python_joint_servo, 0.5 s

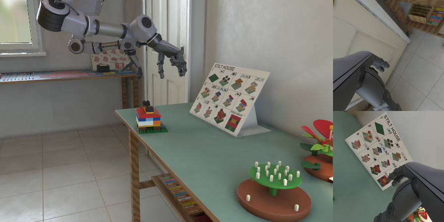R joints -31 58 126 22 -46 12, 394 -422 260, 15 -27 -95, 91 42 3, 80, tips 15 -1 124, 25 94 126, 5 94 125, -11 40 66, -27 38 59. L joints -29 11 126 -4 -89 -1, 219 358 152, -47 26 -85, -88 -3 48, 96, tips 15 12 123, 26 -105 124, 5 -106 125, -16 -106 122, -39 -101 104. Torso joints 576. Base. Camera 232 -1608 428, 11 96 -26, 99 -12 0
right.servo_j([-0.541, 1.005, 2.206, 0.379, -0.802, 0.202])
right.gripper.move(0.080)
right.move_thumb(0.015, -0.001, 0.124)
right.move_index(0.025, 0.094, 0.126)
right.move_middle(0.005, 0.094, 0.125)
right.move_ring(-0.011, 0.040, 0.066)
right.move_little(-0.027, 0.038, 0.059)
left.servo_j([-0.500, 0.197, 2.202, -0.065, -1.558, -0.017])
left.gripper.move(0.096)
left.move_thumb(0.015, 0.012, 0.123)
left.move_index(0.026, -0.105, 0.124)
left.move_middle(0.005, -0.106, 0.125)
left.move_ring(-0.016, -0.106, 0.122)
left.move_little(-0.039, -0.101, 0.104)
torso.move(0.576)
base.move(0.000, 0.000, 0.000)

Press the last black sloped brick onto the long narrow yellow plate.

right.servo_j([-0.552, 1.025, 2.208, 0.370, -0.783, 0.219])
right.move_ring(-0.012, 0.040, 0.066)
left.servo_j([-0.500, 0.198, 2.202, -0.064, -1.559, -0.016])
left.move_little(-0.040, -0.102, 0.103)
